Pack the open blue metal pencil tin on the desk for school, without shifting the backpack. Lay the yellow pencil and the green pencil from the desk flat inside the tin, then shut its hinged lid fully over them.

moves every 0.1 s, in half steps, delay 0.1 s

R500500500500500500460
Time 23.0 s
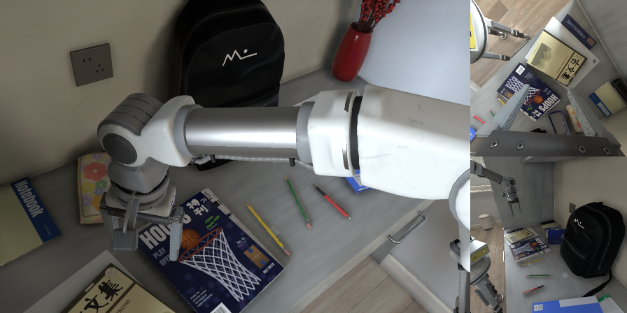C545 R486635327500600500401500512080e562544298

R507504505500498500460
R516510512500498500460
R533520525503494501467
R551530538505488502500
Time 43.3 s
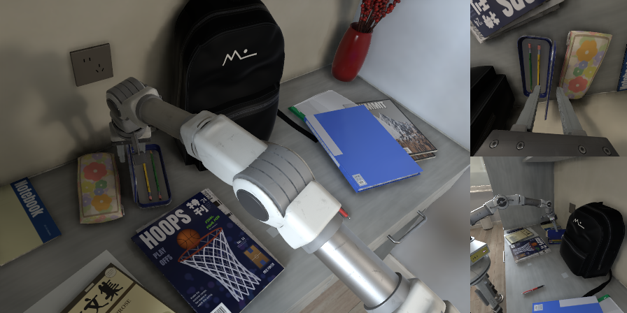C545 R463673411491595529405500470032e529596334

R514504504
R527508508
R541512512
R544518512
R545526514
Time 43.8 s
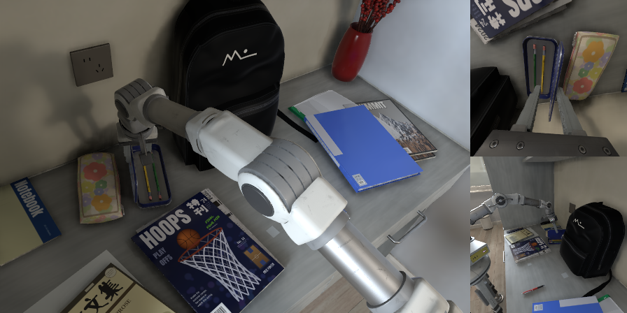C545 R467674412491595530405500470032e531593334

R543530515
R536536512
R533540509
R529542507
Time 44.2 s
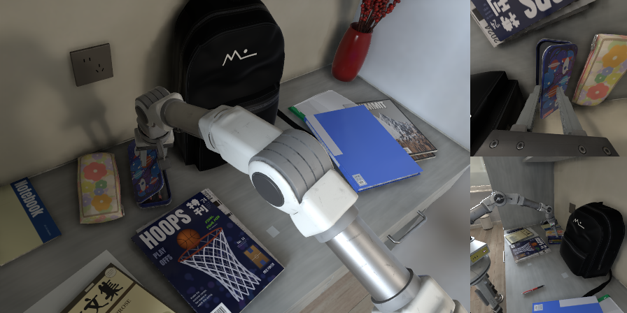C545 R476680415491595530405500470032e534590336

R524540507
R519532505
R514526504
R508518502
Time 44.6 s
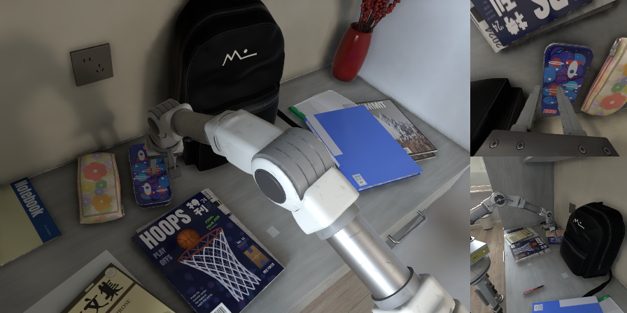C545 R481688416491595529405500470032e535591337

R503514501
R500510500
R500506500
hold
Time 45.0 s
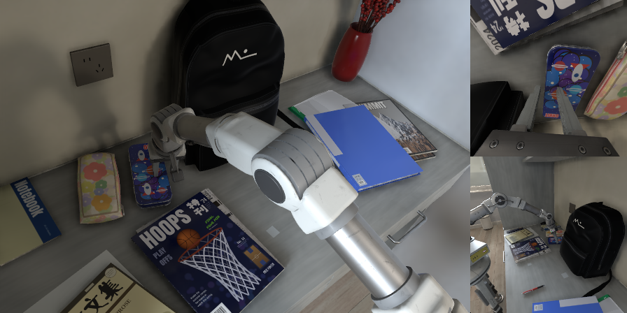C545 R482691417491595530405500470032e535592338

hold
R500492500
R501474497
R504442491
R510418481500500500538
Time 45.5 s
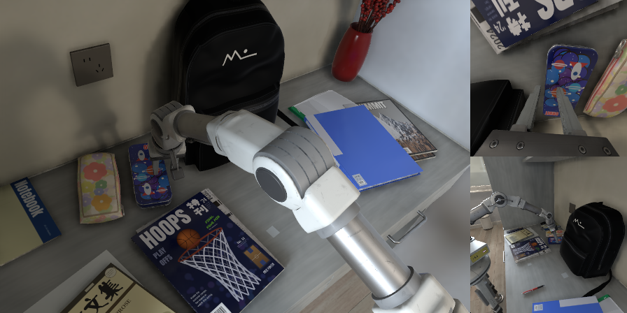C545 R482688416491595529405500470032e535590338

R520408461
R531416441
R539430423
R545446417
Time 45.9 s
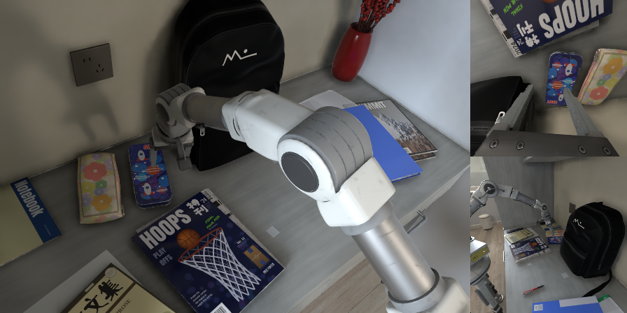C545 R486671408491595530405500470069e540575330

R540462425
R531474444
R518486467
R508492482
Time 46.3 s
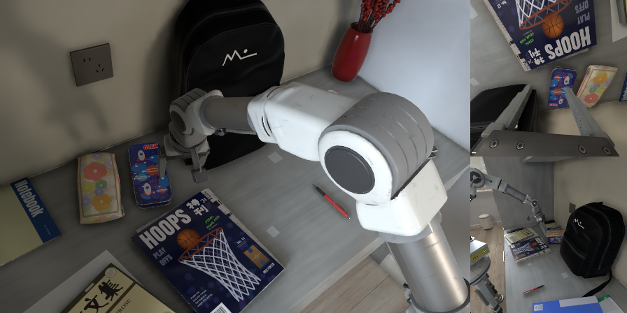C545 R494663394491595530405500470070e546561319

R503498494
hold
hold
hold
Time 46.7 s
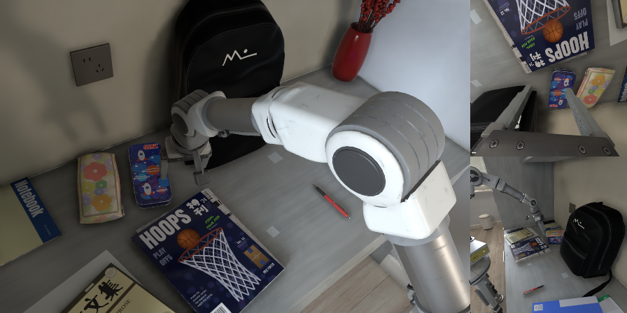C545 R494663393491595529405500470070e548559317

hold
hold
hold
hold
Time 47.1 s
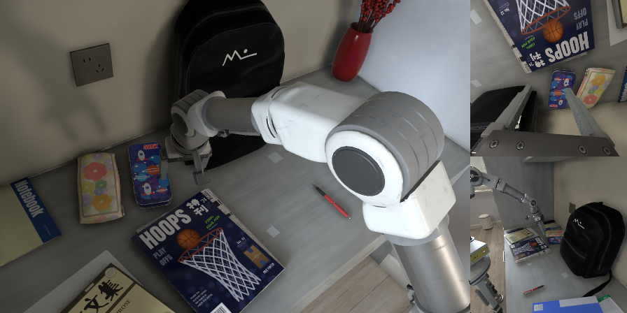C545 R494663393491595529404500470070e548559317

hold
hold
hold
hold
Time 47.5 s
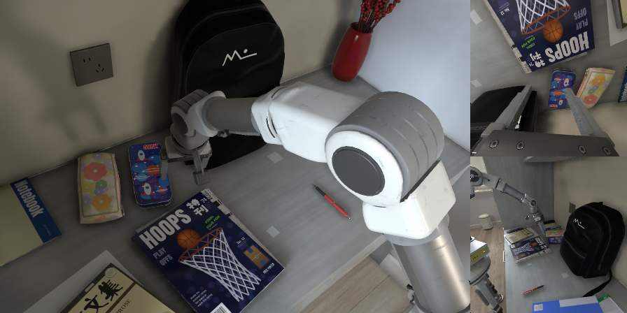C545 R494663393491595529404500470070e547559318

done
